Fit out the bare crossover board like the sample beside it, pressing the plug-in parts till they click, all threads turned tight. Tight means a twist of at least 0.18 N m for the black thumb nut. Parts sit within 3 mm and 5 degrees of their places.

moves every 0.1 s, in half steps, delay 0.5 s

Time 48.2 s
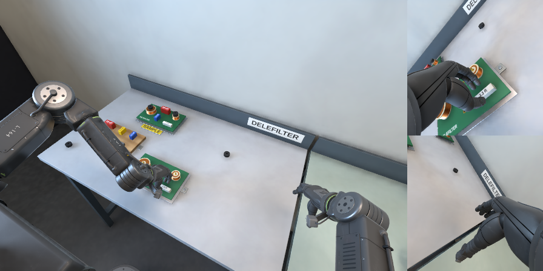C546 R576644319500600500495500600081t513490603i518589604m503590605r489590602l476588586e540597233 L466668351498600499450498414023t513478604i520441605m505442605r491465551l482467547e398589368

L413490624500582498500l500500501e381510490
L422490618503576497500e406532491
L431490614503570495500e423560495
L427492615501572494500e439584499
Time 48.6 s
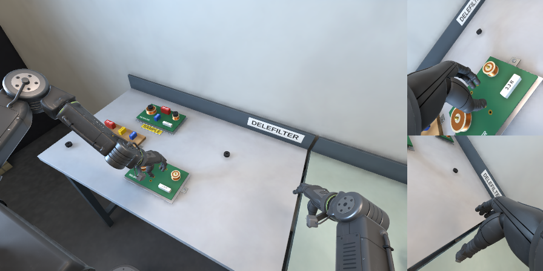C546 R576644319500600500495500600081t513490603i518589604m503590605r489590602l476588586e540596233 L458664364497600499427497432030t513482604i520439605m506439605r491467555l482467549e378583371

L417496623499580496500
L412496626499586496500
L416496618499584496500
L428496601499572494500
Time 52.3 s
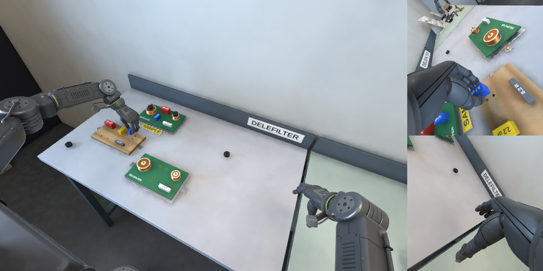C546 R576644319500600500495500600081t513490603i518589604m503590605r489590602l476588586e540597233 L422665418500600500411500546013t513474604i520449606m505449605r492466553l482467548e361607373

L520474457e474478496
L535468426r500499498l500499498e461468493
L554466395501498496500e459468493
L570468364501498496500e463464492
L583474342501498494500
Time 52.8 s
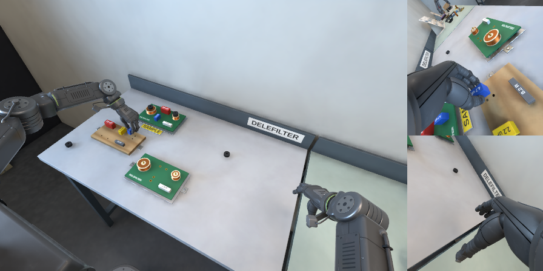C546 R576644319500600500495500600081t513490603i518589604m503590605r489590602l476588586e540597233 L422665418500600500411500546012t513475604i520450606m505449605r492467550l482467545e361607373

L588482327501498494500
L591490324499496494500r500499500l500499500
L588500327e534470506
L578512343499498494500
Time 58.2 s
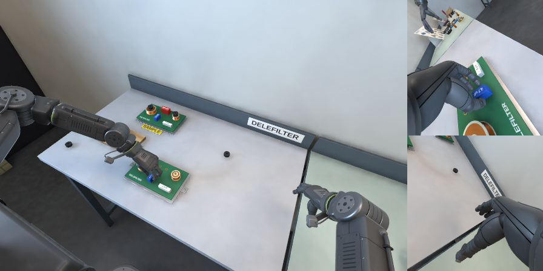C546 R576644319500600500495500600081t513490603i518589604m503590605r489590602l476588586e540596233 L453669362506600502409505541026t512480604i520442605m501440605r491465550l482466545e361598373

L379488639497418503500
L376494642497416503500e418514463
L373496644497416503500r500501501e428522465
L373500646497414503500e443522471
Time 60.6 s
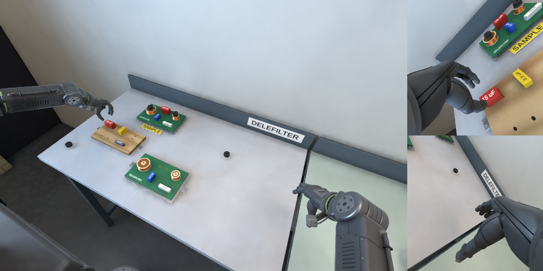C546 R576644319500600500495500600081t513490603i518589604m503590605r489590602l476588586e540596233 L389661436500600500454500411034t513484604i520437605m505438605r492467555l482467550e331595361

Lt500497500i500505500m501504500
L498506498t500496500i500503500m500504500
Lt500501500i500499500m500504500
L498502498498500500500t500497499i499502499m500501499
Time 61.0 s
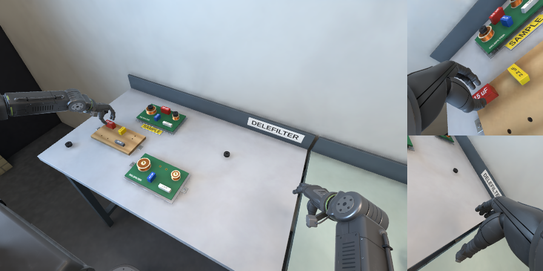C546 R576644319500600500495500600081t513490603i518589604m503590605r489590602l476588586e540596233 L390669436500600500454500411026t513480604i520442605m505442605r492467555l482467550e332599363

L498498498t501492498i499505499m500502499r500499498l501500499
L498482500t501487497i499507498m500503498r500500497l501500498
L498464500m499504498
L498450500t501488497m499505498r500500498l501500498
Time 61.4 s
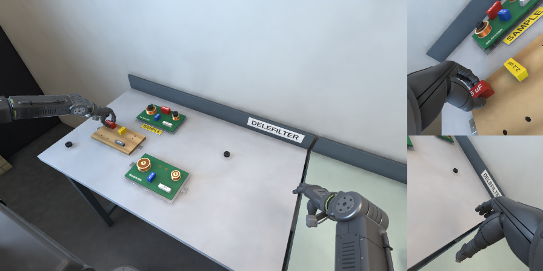C546 R576643319500600500495500600081t513490603i518589604m503590605r489590602l476588586e540596233 L390673436500600500454500411019t513478604i520446606m506446605r492467555l482467550e333600363

L498448498i499507498r500500498l501500498
L498460498r500500498
L498476498m500505499r500500498l500500498
hold
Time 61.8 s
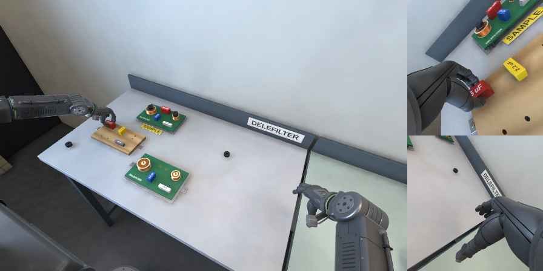C546 R576644319500600500495500600081t513490603i518589604m503590605r489590602l476588586e540596233 L390673436500600500454500411018t513477604i520447605m506446605r492466554l482467549e333600363

Lr500500498l500500498
hold
hold
L508486492r500499498l500499499
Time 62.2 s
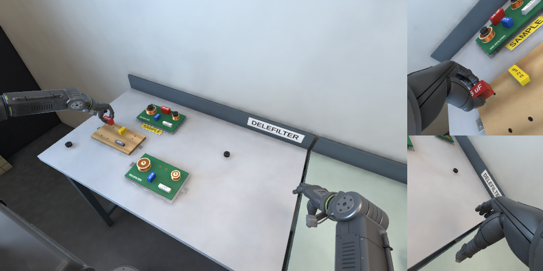C546 R576643319500600500495500600081t513490603i518589604m503590605r489590602l476588586e540596233 L390665436500600500454500411018t513477604i520447605m505447604r492466552l483467546e331598362

L518474482
L543464463502500500500
L567462441
L597466417e517478508
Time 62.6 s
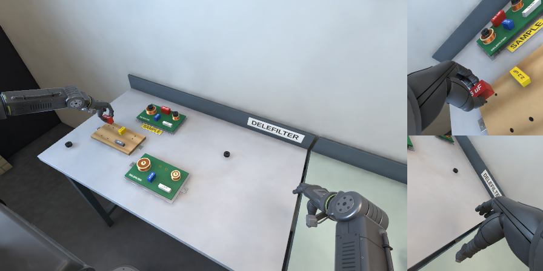C546 R576644319500600500495500600081t513490603i518589604m503590605r489590602l476588586e540596233 L390664436500600499454500411018t513477604i520447605m505447605r492467549l482467544e331598362

L617472399e535478518
L632480386502500500500e552478526
L640488380e567478531
L645496377502500500500e588482538
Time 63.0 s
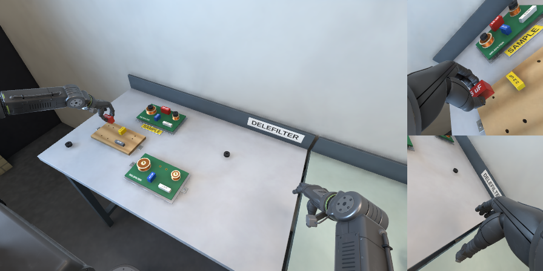C546 R576643319500600500495500600081t513490603i518589604m503590605r489590602l476588586e540596233 L392662434500600500454500411018t513477604i520447605m505447605r492466548l482466543e331597362

L645500377e606486540
L645508375e620492539
L643512376500500500500e636496535
L640520378502500500500e645506529
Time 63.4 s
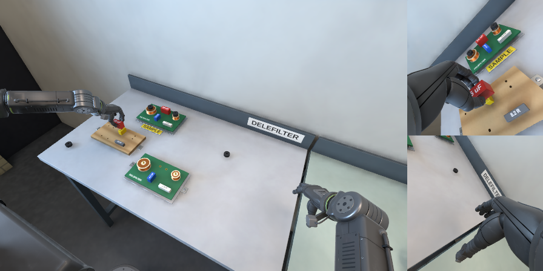C546 R576644319500600500495500600081t513490603i518589604m503590605r489590602l476588586e540596233 L411657419499600501455500411018t513477604i520447605m505447605r492466548l482466543e334594363

L635524383e654510518
L620530394e641520509
L603534408e630508498
L575536433e604502493
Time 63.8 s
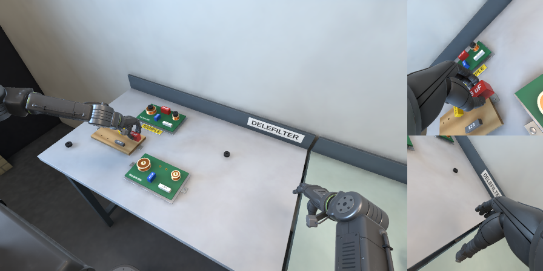C546 R576644319500600500495500600081t513490603i518589604m503590605r489590602l476588586e540596233 L434657400499600502455501411018t513477604i520447605m505447605r492466548l482466543e348591369

L547536455e574502492
L524524475
L509514488500500500500
hold
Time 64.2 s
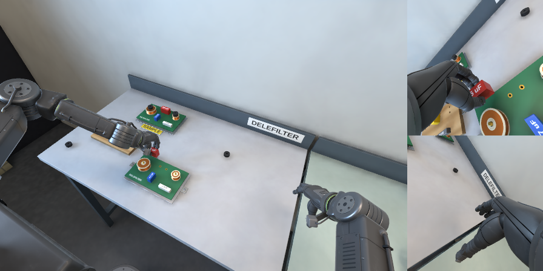C546 R576644319500600500495500600081t513490603i518589604m503590605r489590602l476588586e540596233 L455661383498600503455501411018t513477604i520447605m505447605r492466548l482466543e371592373

hold
L498500500
hold
hold
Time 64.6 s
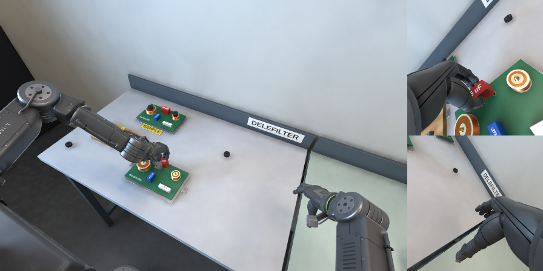C546 R576644319500600500495500600081t513490603i518589604m503590605r489590602l476588586e540596233 L463666375498600503455502411017t513477604i520447605m505447605r492466548l482466543e384593372

L494502499
L492504498502500500500
L492508498
L494510499
L496510499
L498510500
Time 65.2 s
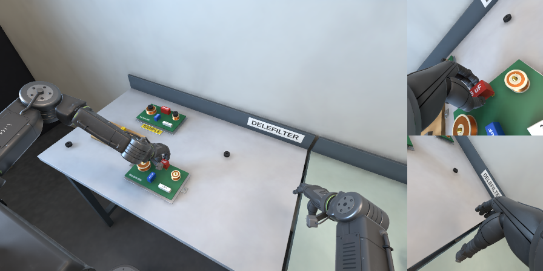C546 R576644319500600500495500600081t513490603i518589604m503590605r489590602l476588586e540596233 L463667375498600503455501411017t513477604i520447605m505447605r492466548l482466543e385593372

hold
L498506498
hold
hold
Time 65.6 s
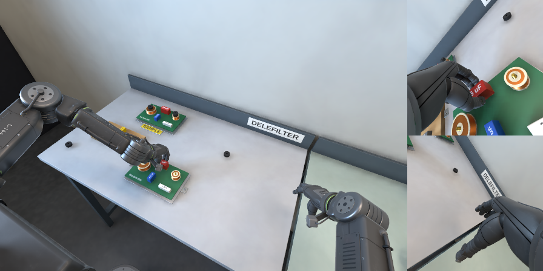C546 R576644319500600500495500600081t513490603i518589604m503590605r489590602l476588586e540596233 L462668375498600503455502411017t513477604i520447605m505447605r492466548l482466543e385594372

hold
Lt500485496i499508498m500507497r500499500l500499500
L496504499t502473490i498514495m500512494
L496508499t504464482i497519492m499517491
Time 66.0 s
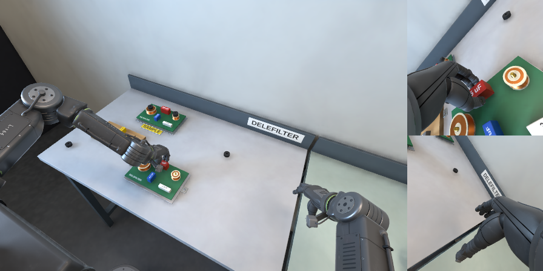C546 R576644319500600500495500600081t513490603i518589604m503590605r489590602l476588586e540596233 L463669375498600503455502411017t513477604i520447605m505447605r492466548l482466543e385595372

L496512499t504464482i497519492r499499500
L498516500t505463481i497520491m499517491r499499499
L498520500m501518491
L496522499l500500499
L496524499500500500500
L498522500i492518492m500514493
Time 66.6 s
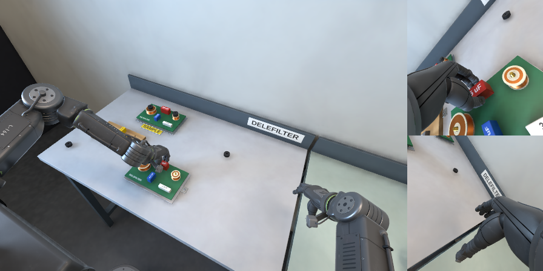C546 R576644319500600500495500600081t513490603i518589604m503590605r489590602l476588586e540596233 L463670375498600504455502411016t512476604i520448605m504447604r492465548l482465543e386595372

hold
Li492516493m498515493
hold
L498516498
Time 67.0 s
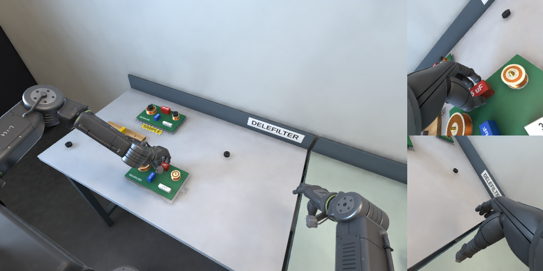C546 R576643319500600500495500600081t513490603i518589604m503590605r489590602l476588586e540596233 L463671375498600504455503411015t514478605i525450605m505449603r491464547l482465543e386596372

L496516501500500500500i496519492
hold
hold
L492512500t505471488i500515494m504513494
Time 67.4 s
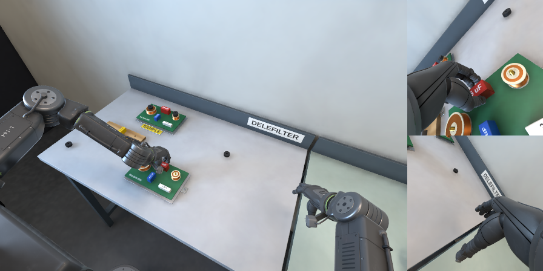C546 R575643319500600500495500600081t513490603i518589604m503590605r489590602l476588586e540596233 L463672375498600504456503410015t513477604i522449605m504449604r491464547l481465542e386597372

L492508500t502490498i500505499m502504499
L494504501t500501500i500499500m499500500
L494502501t499501500i499499500m498499500
Lt499502500i499498500m498499500
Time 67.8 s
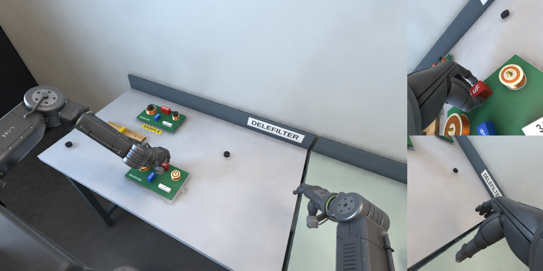C546 R576644318500600500495500600081t513490603i518589604m503590605r489590602l476588586e540596233 L463672375499600504455503411015t510476604i518448605m500448604r491464547l481465542e386597372

L494494499t500502500i500498500m499498500
L496478499t500505500i500494500m500494500r500500501l500500501e500482498
L496460499t501504500i501495500m502492500r501503503l501502504e494470499
L487448501t502502500i501496500m504494500r500502505l500501503e482466500
L470444507500502500500t502501500i501497500m505497501r500501503l501502505e461460501
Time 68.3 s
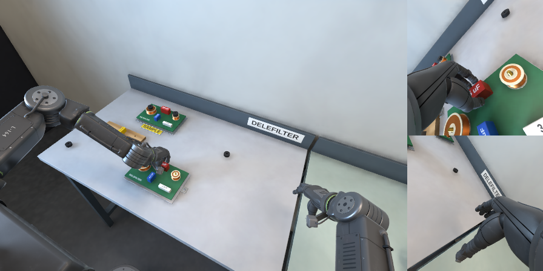C546 R576644319500600500495500600081t513490603i518589604m503590605r489590602l476588586e540596233 L463672375498600503455502411019t510479604i518447605m500447605r491464547l481465542e386597372

L435450516500504500500t501505500i501493500m503495501r500500502
L402458527498508500500m502496500r500499503l501501503
L365470537498510500500e347480496
L338478546498512500500r500499503l500500501e318488481
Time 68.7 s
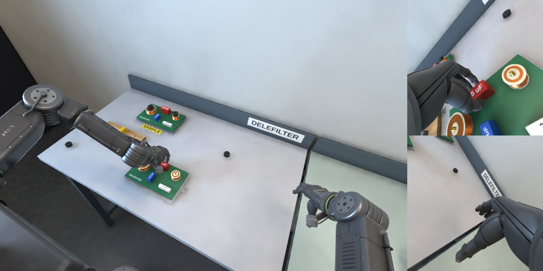C546 R576644319500600500495500600081t513490603i518589604m503590605r489590602l476588586e540597233 L462670375498600504455502411028t510482604i518442605m500441605r491465548l481465544e386595372

L321484548498512500500m501499500r500500502l500500501e302496461
L313492548498512500500e286522440
L310496550498512500500e291544416
L310502550498512500500e302562396
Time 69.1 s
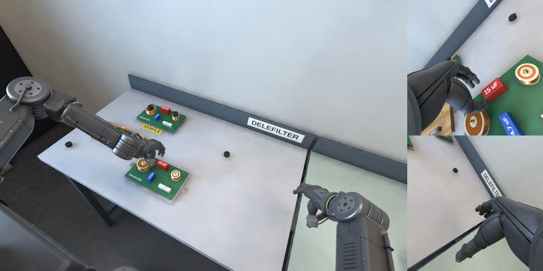C546 R576644319500600500495500600081t513490603i518589604m503590605r489590602l476588586e540596233 L455662377498600504454503411038t512486604i520436605m504435605r492466552l482467548e376590372

L310504552498512500500e322568378
L308508551498512500500
L308510553500512500500
L308512553500514500500
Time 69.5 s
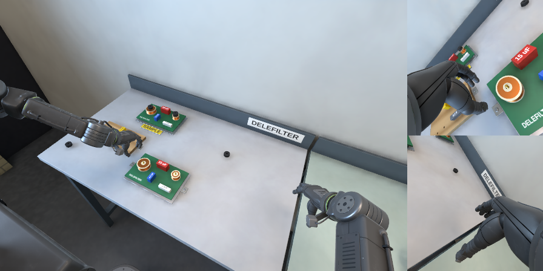C546 R576644319500600500495500600081t513490603i518589604m503590605r489590602l476588586e540597233 L430659385499600503448502415041t512488604i520434605m505434605r492466555l482468550e347589368

L312514552500514500500
L317516549500514502500
L334518545500512502500e467532429
L356520539500510502500e478520452
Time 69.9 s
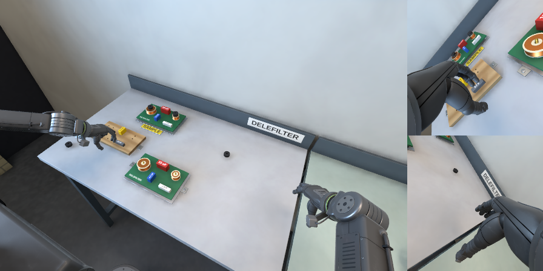C546 R576643319500600500495500600081t513490603i518589604m503590605r489590602l476588586e540596233 L401660393500600501443501418041t512488604i520434605m505434605r492466555l482468550e317598351

L389520528500508500500e490516473
L421520521e495508487
L452514512
hold
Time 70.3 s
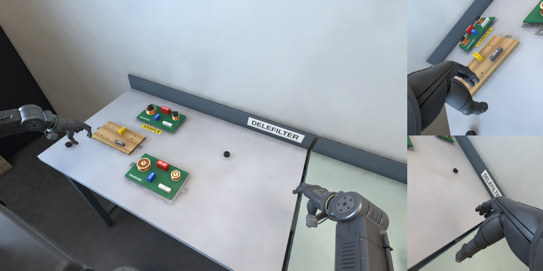C546 R575643319500600500495500600081t513490603i518589604m503590605r489590602l476588586e540596233 L373662401501600501437501422041t512488604i520434605m505434605r492466555l482468550e303606332

hold
hold
hold
hold
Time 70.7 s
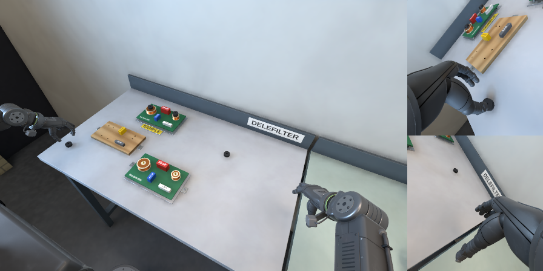C546 R575643319500600500495500600081t513490603i518589604m503590605r489590602l476588586e540596233 L353665406501600500433501425041t512488604i520434605m505434605r492466555l482468550e301609326

hold
hold
L501500496
hold
hold
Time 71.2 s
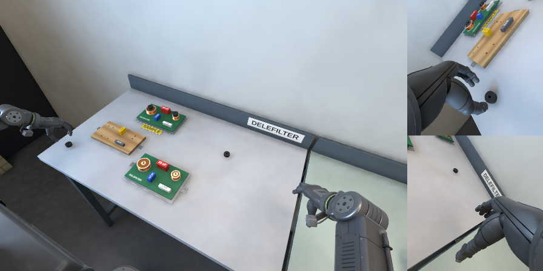C546 R575643319500600500495500600081t513490603i518589604m503590605r489590602l476588586e540596233 L350666407501600500433501426041t512488604i520434605m505434605r492466555l482468550e301609326

L500498498
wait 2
L500512500
L500526500500500502500t501497500i500503500m500502500
L500544500t501495500i500505500m500505500
L500556500
L498556498t500496500i500505500m500505500
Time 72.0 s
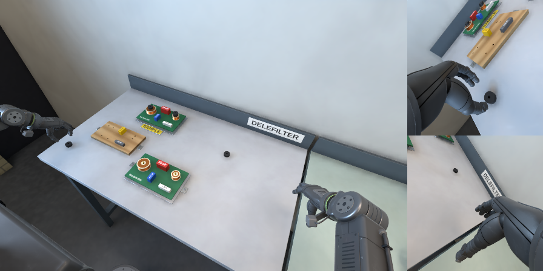C546 R575643319500600500495500600081t513490603i518589604m503590605r489590602l476588586e540596233 L350666407501600500433501426041t512488604i520434605m505434605r492466555l482468550e300609326

L498548498t500496500i500505500m500504500
L498530498i500505500m500504500
L498516498t500496500i500505500m500504500
Lt500496500i500505500m500504500
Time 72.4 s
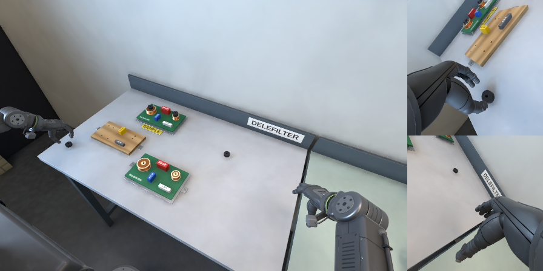C546 R575643319500600500495500600081t513490603i518589604m503590605r489590602l476588586e540596233 L351670407500600500433500426035t513485604i520437605m505437605r492466555l482468550e301609327

Lt500496500i500505500m500504500
Lt500499500i500501500m500501500
L498498498t500494498i500502499m500502499r500500499e499492504
L500484498t501489497i499504498m500503498r500500498l501500498e500490502
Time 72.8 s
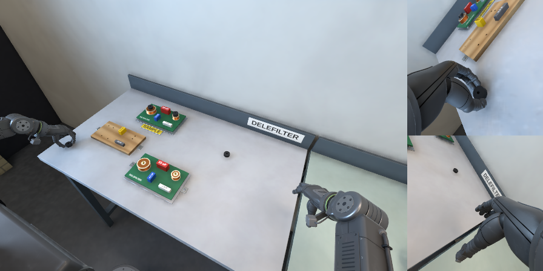C546 R575643319500600500495500600081t513490603i518589604m503590605r489590602l476588586e540596233 L351677407500600500433500426026t513481604i520443605m505442605r492466555l482468550e302608329

L500464498t501487497i499505498m500504498
L500434500i499506498m500506498r500500498
L500410500r500500498l501500498
L498394498r500500498
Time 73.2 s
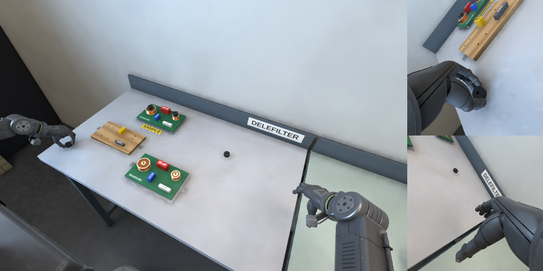C546 R576643319500600500495500600081t513490603i518589604m503590605r489590602l476588586e540596233 L351678407500600500433500426023t513481605i520445606m505444605r492466555l482468550e302608329

L498392498i499506499r500500498l500500498
L498404498
L500424498r500500498l500500498
L500454498
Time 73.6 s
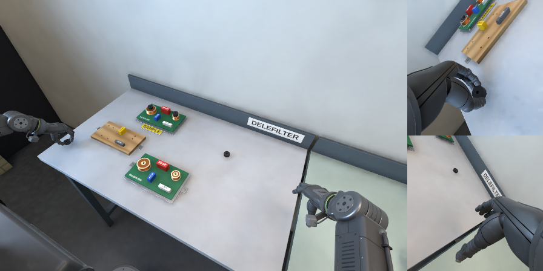C546 R575643319500600500495500600081t513490603i518589604m503590605r489590602l476588586e540596233 L351672407500600500433500426021t513479604i520445605m506444605r492466553l483468548e301607328

L500476498
Lr500499498l500499499
hold
hold
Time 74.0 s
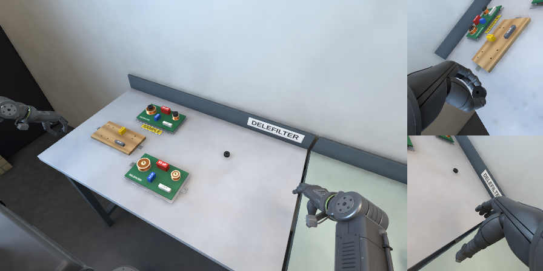C546 R575643319500600500495500600081t513490603i518589604m503590605r489590602l476588586e540596233 L350656407500600500433500426021t513479604i520445605m506444605r492466551l482468546e300606325

hold
Lr499499499l500499499 B504501500
B514504500
B528507500
